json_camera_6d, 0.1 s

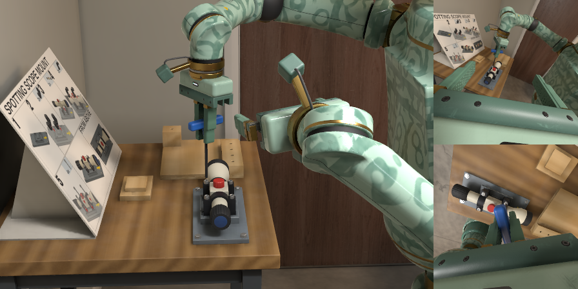R -23 -19 1405, -2 93 36, -61 -29 74, 15. L 91 -42 1016, -22 -19 96, 96 -20 18, 110. Base. Camera 666, -1 -93 -37
{"right": {"position": [-0.023, -0.019, 1.405], "rotation": [-0.791, 0.205, -0.576, -0.611, -0.293, 0.735], "gripper": 0.015}, "left": {"position": [0.091, -0.042, 1.016], "rotation": [-0.156, -0.962, -0.223, 0.963, -0.198, 0.181], "gripper": 0.110}, "base": [0.000, 0.000, 0.000]}

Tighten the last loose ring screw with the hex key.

{"right": {"position": [-0.022, -0.019, 1.405], "rotation": [-0.381, 0.316, -0.869, -0.925, -0.136, 0.356], "gripper": 0.000}, "left": {"position": [0.091, -0.042, 1.015], "rotation": [-0.155, -0.962, -0.222, 0.963, -0.198, 0.182], "gripper": 0.110}, "base": [0.000, 0.000, 0.000]}
